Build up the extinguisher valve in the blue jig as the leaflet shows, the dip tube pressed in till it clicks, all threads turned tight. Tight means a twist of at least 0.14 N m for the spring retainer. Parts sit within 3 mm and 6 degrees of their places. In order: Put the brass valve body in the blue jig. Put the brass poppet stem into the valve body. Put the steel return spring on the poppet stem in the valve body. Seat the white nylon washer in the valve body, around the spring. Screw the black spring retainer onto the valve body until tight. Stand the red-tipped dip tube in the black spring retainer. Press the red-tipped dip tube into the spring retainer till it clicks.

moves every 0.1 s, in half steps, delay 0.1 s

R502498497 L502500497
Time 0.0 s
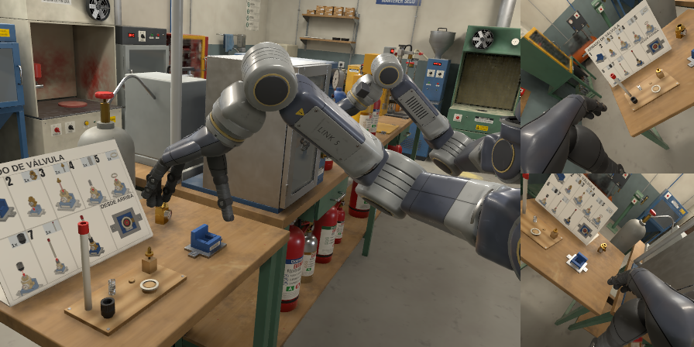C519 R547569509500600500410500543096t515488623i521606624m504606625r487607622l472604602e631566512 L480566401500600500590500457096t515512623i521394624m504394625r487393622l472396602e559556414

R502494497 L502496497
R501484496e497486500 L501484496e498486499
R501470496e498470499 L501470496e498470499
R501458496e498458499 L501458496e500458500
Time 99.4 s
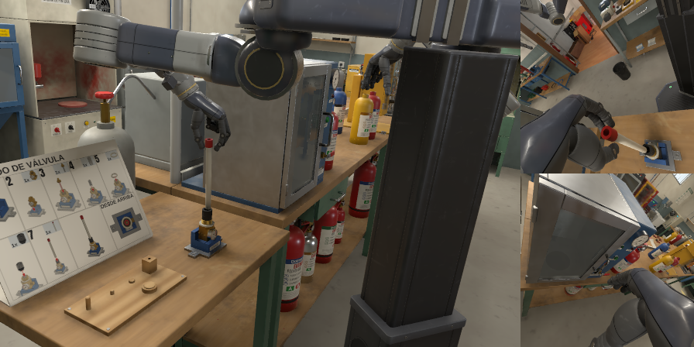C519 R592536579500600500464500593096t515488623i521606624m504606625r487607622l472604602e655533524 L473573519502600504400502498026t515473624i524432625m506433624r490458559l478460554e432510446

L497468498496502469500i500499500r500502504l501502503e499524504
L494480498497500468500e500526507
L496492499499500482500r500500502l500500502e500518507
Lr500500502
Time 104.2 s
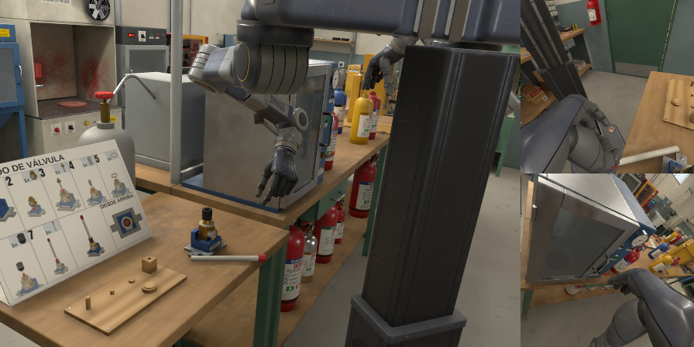C519 R593536579500600500464500593096t515488623i521606624m504606625r487607622l472604602e655533523 L510606507455588487476502597024t515480624i515426625m506456574r490459566l479461560e474524501

L514618491502516504500e566572505
L510614493503512502500e561572496
L504590495e548554493
L500560497503502500500e532538491
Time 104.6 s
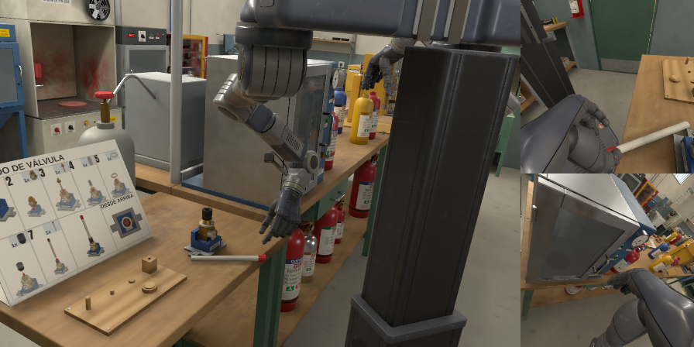C519 R592536579500600500464500593096t515488623i521606624m504606625r487607622l472604602e655533524 L513632506450586493487500599024t515480624i515426625m506456574r490459566l479461560e490540503

L500528497
L501508496
L500500497
L498498499500500500500
hold
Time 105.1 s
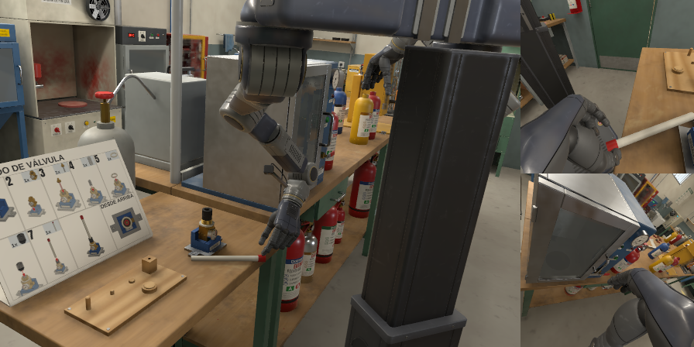C519 R592536579500600500464500593096t515488623i521606624m504606625r487607622l472604602e655533524 L513638506450587494487499599024t515480624i515426625m506456574r490459566l479461560e494545501

hold
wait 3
L497500498
hold
hold
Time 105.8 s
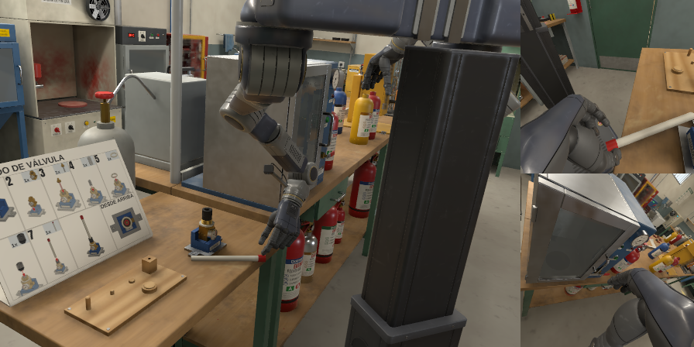C519 R592536579500600500464500593096t515488623i521606624m504606625r487607622l472604602e655533524 L513638506450586494487500599024t515480624i515426625m506456574r490459566l479461560e494545501

hold
L501506498
L501514498
L501518498
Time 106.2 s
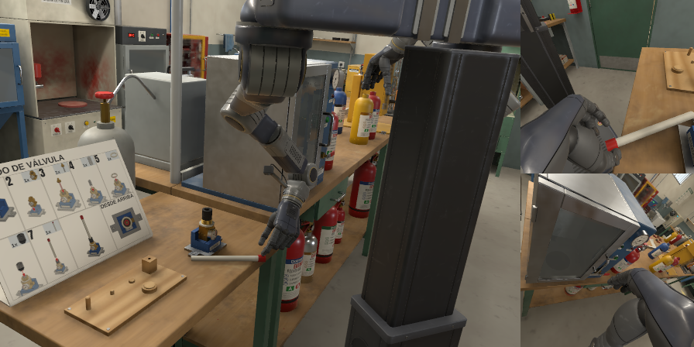C519 R592536579500600500464500593096t515488623i521606624m504606625r487607622l472604602e655533524 L513639506450586494487500599024t515480624i515426625m506456574r490459566l479461560e495546501

L501518498
L500522497
L498526496
L500522497
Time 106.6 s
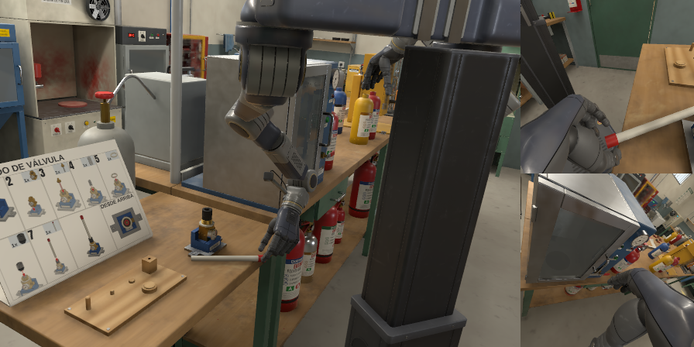C519 R592536579500600500464500593096t515488623i521606624m504606625r487607622l472604602e655533524 L513644506450586494487500599024t515480624i515426625m506456574r490459566l479461560e498549500

L500514497
L498506499
hold
hold
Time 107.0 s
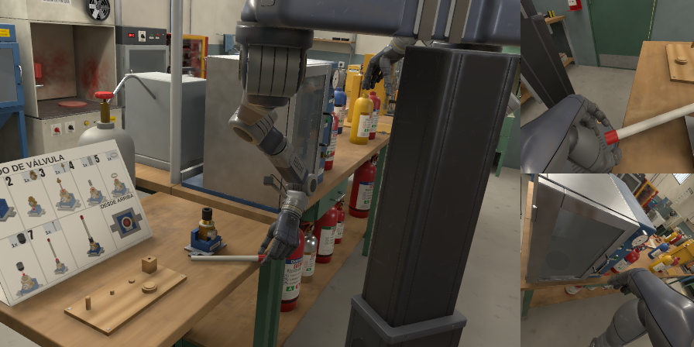C519 R593536579500600500464500593096t515488623i521606624m504606625r487607622l472604602e655533524 L514646507450586494487499599023t516479624i515426625m506456574r490459566l479461560e500551499

Lt498502501
L497502498498500499500t498498500i500504500
Lt499496500
L496504495i500504500
Li500504500
Lt499497500i500504500
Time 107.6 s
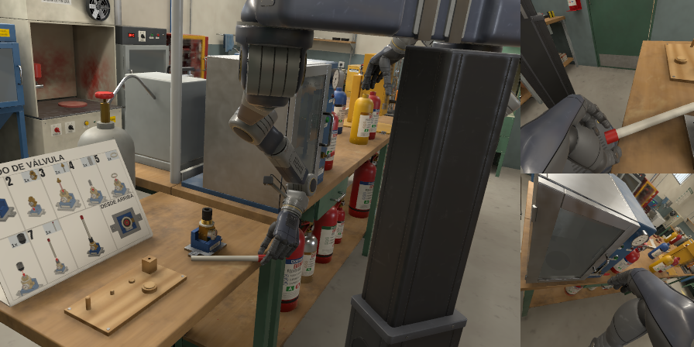C519 R593536579500600500464500593096t515488623i521606624m504606625r487607622l472604602e655533524 L513646507450586494487500599019t517477624i515430625m506457574r490459566l479461560e500551499

Lt498497500i500504500
Lt498502500i500504500
Li500504500
Li500505500
Li500505500
L498502496i500505500
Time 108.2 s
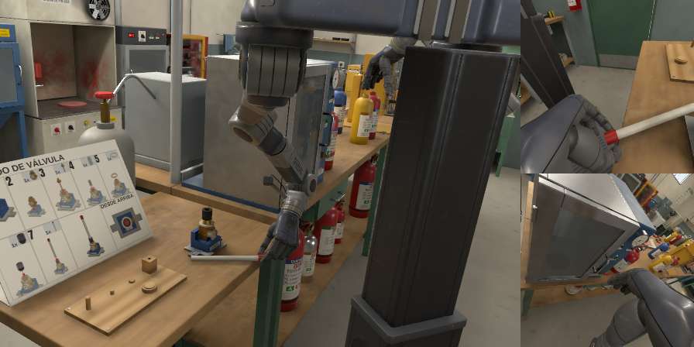C519 R592536579500600500464500593096t515488623i521606624m504606625r487607622l472604602e655533524 L513646507450586494487500599015t517477624i515437625m506457574r490459566l479461560e500551499

Li501505500
Lt498496500i501504499r500500499l500500499
Lt499489498i502510496m500500497r500500497l500500498
Lt500479495i503518492l501500497
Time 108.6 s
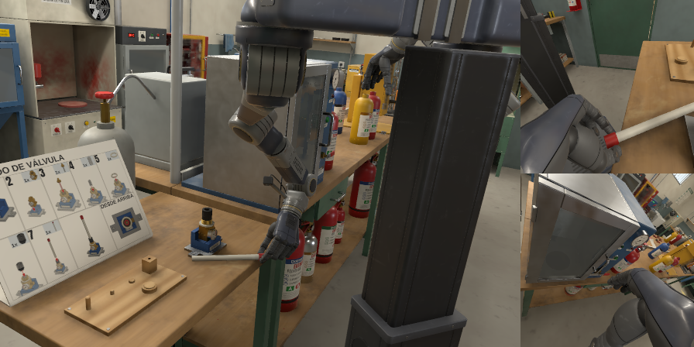C519 R592536579500600500464500593096t515488623i521606624m504606625r487607622l472604602e655533524 L513646507450586494487500599012t517476624i516443625m506457574r490459566l479461559e500551499

Lt500479494i503517492m500500497r500500497
L499500494i503516493m500500497r500500497l501499497
L499490494m500500497
L499470494m500500497r500500497l500500498
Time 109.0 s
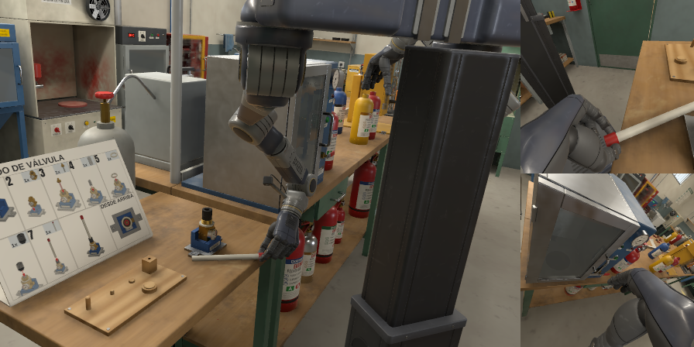C519 R592536579500600500464500593096t515488623i521606624m504606625r487607622l472604602e655533524 L513646507450587494487500599008t517473624i518445624m506456570r490459562l479460556e500552499

L497430498501500498500t500484496i501514495m500500497r500500497l500500498e456450519
L493396500501498496500t500486497i500512496m500500497l500500498e436426522
L488376499502494491500t500488497i500510496m500500497r500499497l500499498e422414514
L484370501502490487500t500486497i500513495m500500497l500499498e416418499
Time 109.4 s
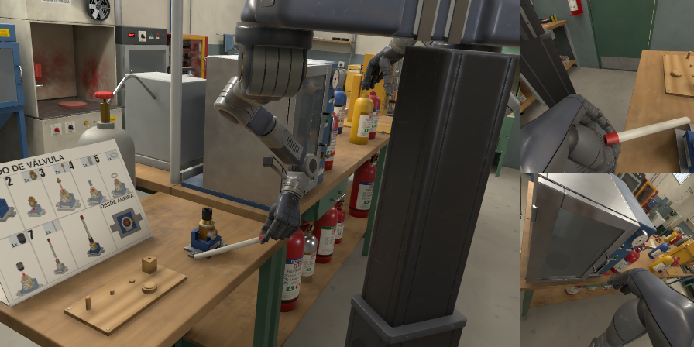C519 R592536579500600500464500593096t515488623i521606624m504606625r487607622l472604602e655533524 L513629507453588494486500599008t517473624i517444625m506456566r491460559l479460553e490542502

L477368500502486481500t502484496i502515494r499499498e406420482
L469370502505482474500t502482495i503517493m500499498r499499499l500499499e399424464
L458374503509476464500t502481494i503518492e386428439
L448378506514468455500t503478493i503520491r500498499e377436410
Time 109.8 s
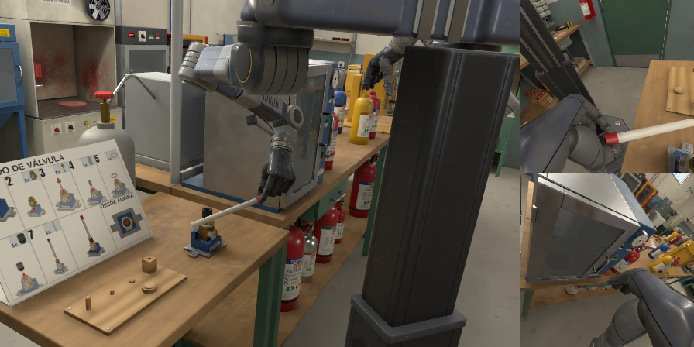C519 R592536579500600500464500593096t515488623i521606624m504606625r487607622l472604602e655533524 L508601508469595493475499597008t516473624i517444625m506456563r490458556l478459551e469523499

L437386508521462446500i504520492e372460377
L428394509528456439500e382482347
L424414505537454438500e404506331
L424434505544452441500e432534324
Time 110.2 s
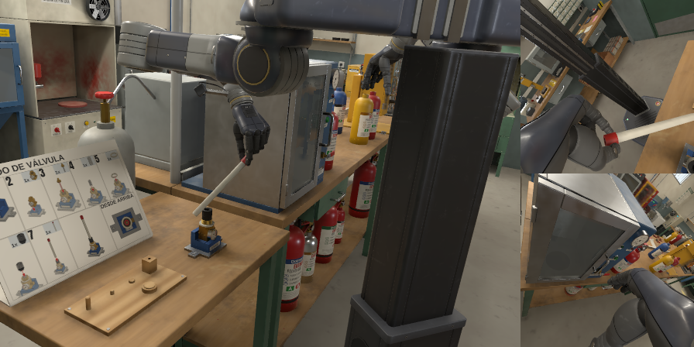C519 R592536579500600500464500593096t515488623i521606624m504606625r487607622l472604602e655533524 L496577511511599507447500585008t517472624i516444625m507455563r490457556l478458551e442513473

L426452505550452443500e461562326
L431466506554452448500e491586336
L435482506558452456500e517596350
L440496507558456463500e539602374
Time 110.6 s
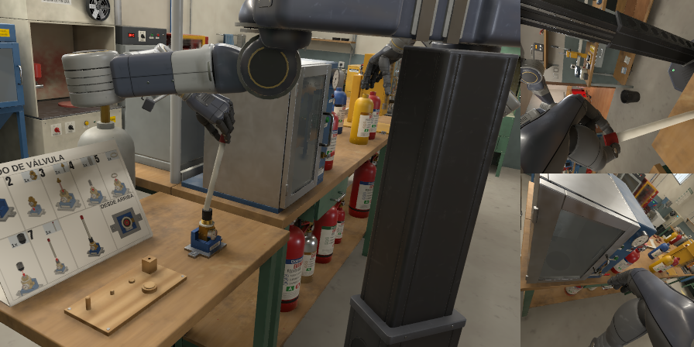C519 R592536579500600500464500593096t515488623i521606624m504606625r487607622l472604602e655533524 L481567514539576552420500560008t517472624i516444625m507455563r490457556l478458551e432525435

L455506504545466474500t501486496i502515494e544588415
L473510502529478484500t501488497i502513495e536560452
L489508502515490494500t501485496i502515494
Lt501491498i502509497
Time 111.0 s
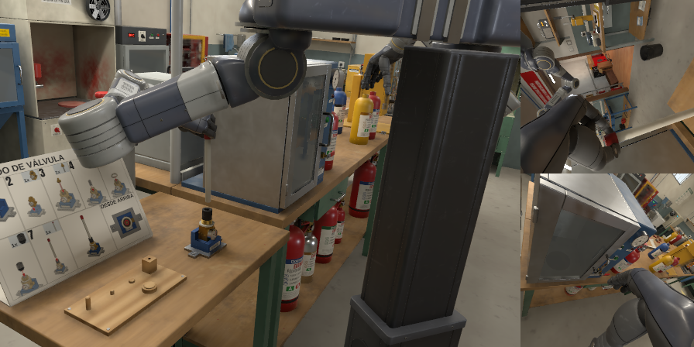C519 R592536579500600500464500593096t515488623i521606624m504606625r487607622l472604602e655533524 L472567516536550579409500541008t517473624i516444625m507455563r490457556l478458551e440543414

Lt501490498
hold
hold
hold
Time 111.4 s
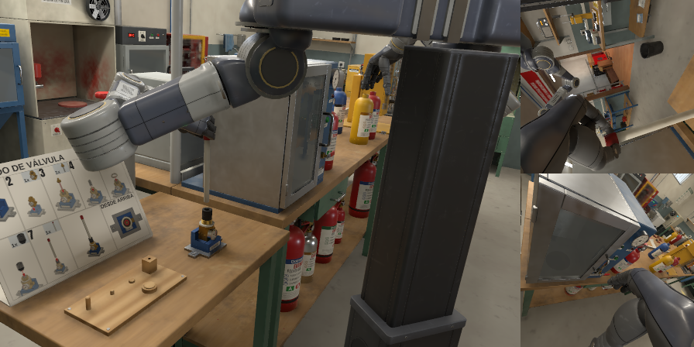C519 R592536579500600500464500593096t515488623i521606624m504606625r487607622l472604602e655533524 L472567516535549580409500541009t517473624i517444625m506455563r490457556l478458551e440545414

hold
L502498497
hold
hold
L503504500497500500500
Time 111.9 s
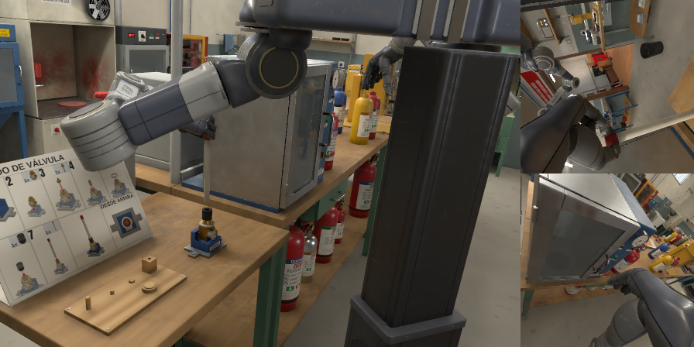C519 R592536579500600500464500593096t515488623i521606624m504606625r487607622l472604602e655533524 L472567516535549579409500541009t517473624i517444625m506455563r490457556l478458551e440544414

L504508501494500501500
L506508502494500501500
L506508502494498501500
L504508501494498501500
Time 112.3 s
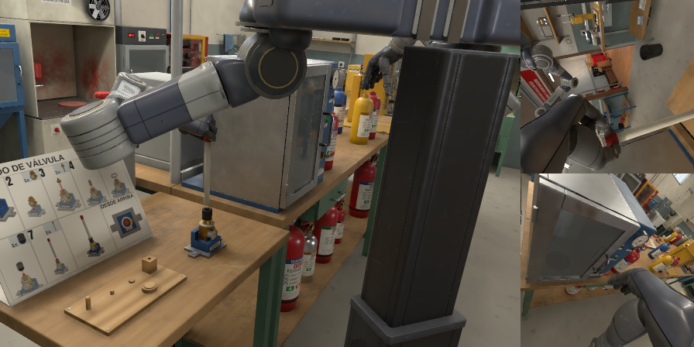C519 R592536579500600500464500593096t515488623i521606624m504606625r487607622l472604602e655533524 L473568517535552578409501541009t517473624i517444625m507455563r490457556l478458551e440544415

L506508499496500502500
hold
hold
L501500498498500499500
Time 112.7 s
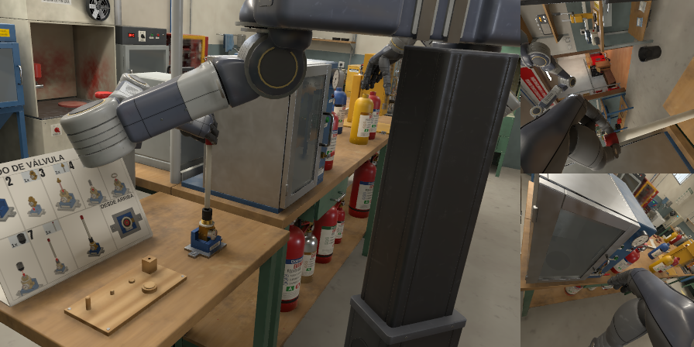C519 R592536579500600500464500593096t515488623i521606624m504606625r487607622l472604602e655533524 L473570517534555576408501540009t517473624i517444625m506455563r490457556l478458551e440544416

hold
hold
Lt502490498
hold
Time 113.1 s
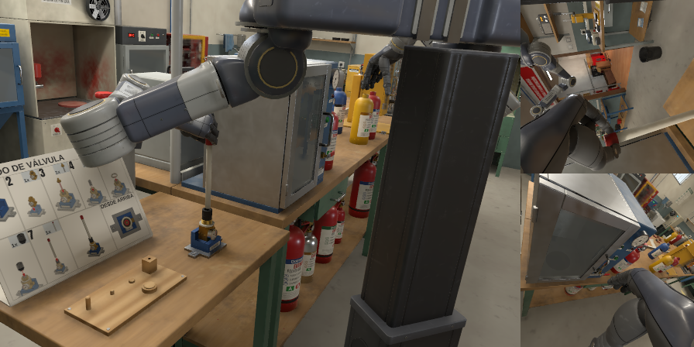C519 R592536579500600500464500593096t515488623i521606624m504606625r487607622l472604602e655533524 L473570517534555576408502540009t517473624i517444625m506455563r490457556l478458551e439544416

L501498496
L499500494
L499502494
L500506497
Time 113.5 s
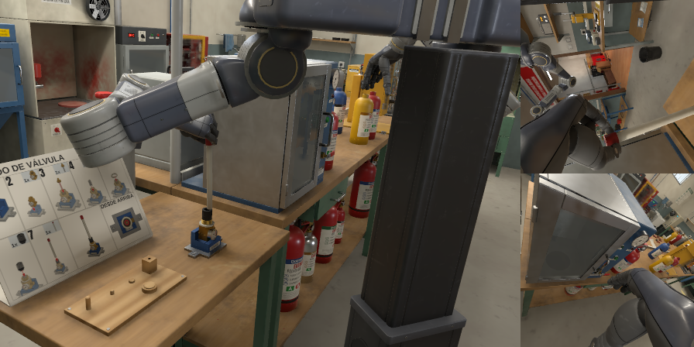C519 R592536579500600500464500593096t515488623i521606624m504606625r487607622l472604602e655533524 L473570517534555576408502540009t518473625i517444625m506455563r490457556l478458551e440544416

L500508497
L501510498
L500512497
L500514497t503488497i501512496
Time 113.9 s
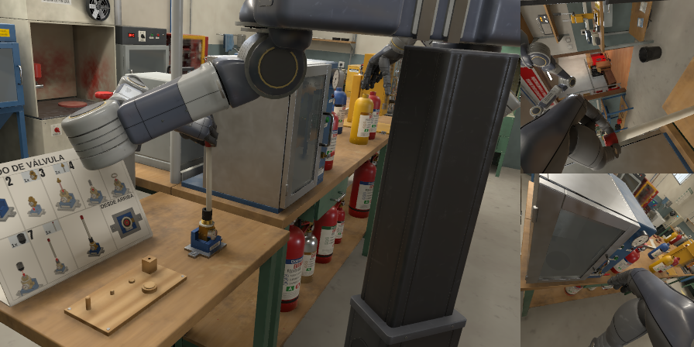C519 R592536579500600500464500593096t515488623i521606624m504606625r487607622l472604602e655533524 L473572517535555576408502540009t517473625i517444625m507455563r490457556l478458551e440545415

L500516497t504485496i502514495
L500514500t504483495i502516493e499500502
L500512500t504482495i503518493
Lt501491498i501509497
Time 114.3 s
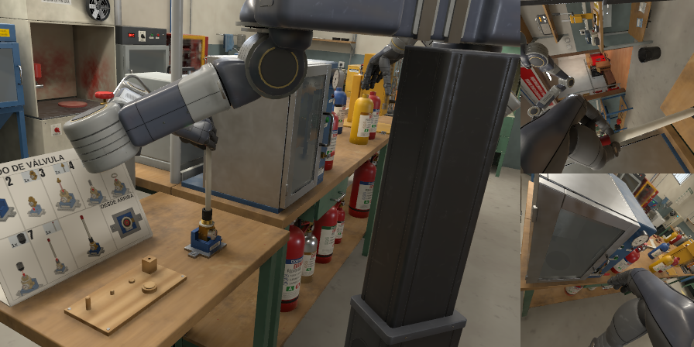C519 R592536579500600500464500593096t515488623i521606624m504606625r487607622l472604602e655533524 L473575517534555576408502540005t518471624i516446625m507455563r490457556l478458551e440546415

Lt502489497i502511496
Lt502487496i502514494
Lt503484495i503516493
L500500497t503481494i504518491
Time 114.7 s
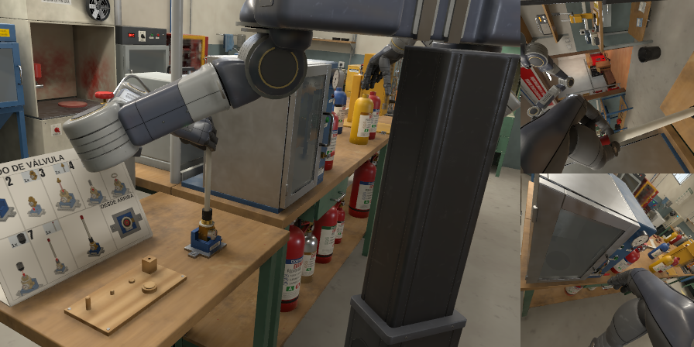C519 R592536579500600500464500593096t515488623i521606624m504606625r487607622l472604602e655533524 L473575517534555576408502540005t517470624i516446625m507455563r490457556l478458551e440546416

L500498497
L501494498
L502492497i503517492
L502492497t501488497i502510496
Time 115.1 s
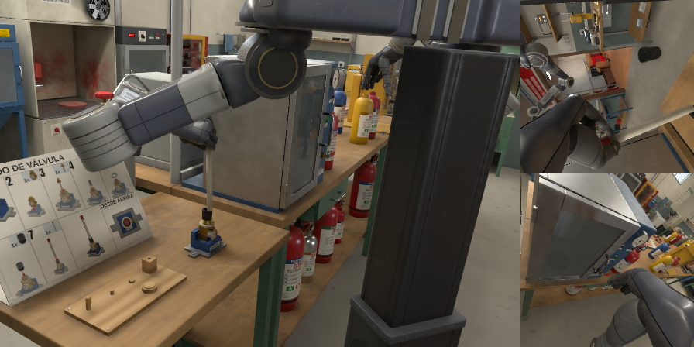C519 R592536579500600500464500593096t515488623i521606624m504606625r487607622l472604602e655533524 L473574517534555576408502540003t519470624i517448624m507455563r490457556l478458551e440545415

Lt499494498i500505498
Lt500494498i498506497
Li500506498
hold
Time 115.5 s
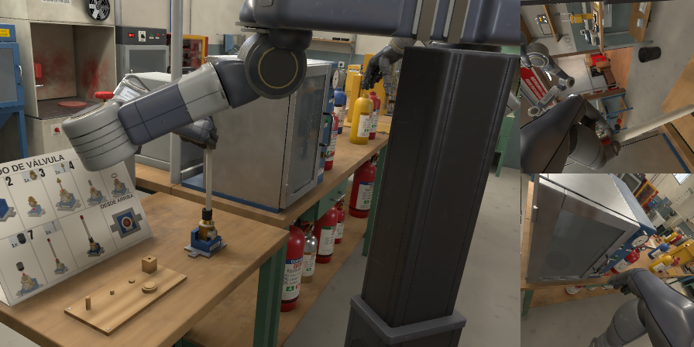C519 R592536579500600500464500593096t515488623i521606624m504606625r487607622l472604602e655533524 L473574516534555576408502540004t518470624i517447624m506455563r490457556l478458551e440545415

hold
Lt500492499i501508498
hold
hold
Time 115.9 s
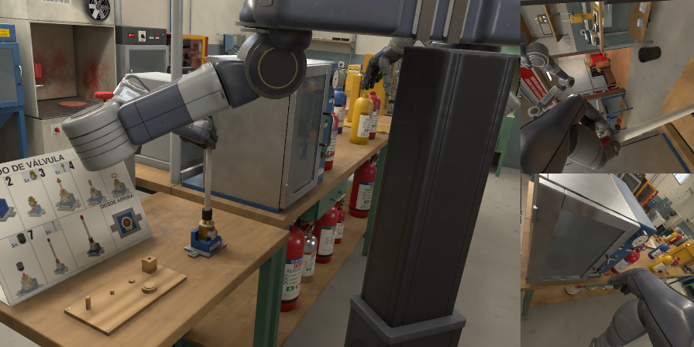C519 R592536579500600500464500593096t515488623i521606624m504606625r487607622l472604602e655533524 L473574517534555576408502540004t518470624i516447625m506455563r490457556l478458551e440545415

Lt500491498i502510497
hold
hold
L501500498503500500500
